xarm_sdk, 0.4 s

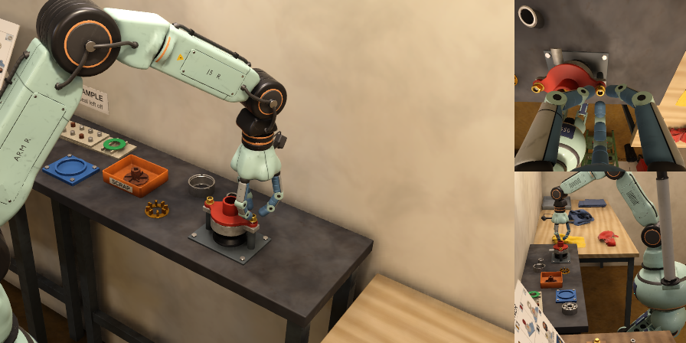R 477 -115 103, 0 0 -100, -26 -97 0, 20, tips 0 -18 147, 16 9 147, -16 9 146. Base. Camera -273 -872 855, 60 60 -53, 73 -68 5
arm.set_servo_cartesian([477.2, -114.8, 103.0, 179.7, 0.2, -15.0])
arm.set_gripper_position(117)
arm.move_thumb(0.0, -17.5, 146.7)
arm.move_index(15.7, 8.9, 146.9)
arm.move_middle(-15.6, 8.7, 146.1)
base.move(0.0, 0.0, 0.0)

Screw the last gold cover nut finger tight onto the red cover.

arm.set_servo_cartesian([477.1, -114.6, 102.9, 180.2, 0.3, 40.2])
arm.move_thumb(0.0, -17.4, 146.7)
arm.move_index(15.3, 8.8, 146.5)
arm.move_middle(-15.2, 8.6, 146.0)
base.move(-0.2, 0.1, 0.0)
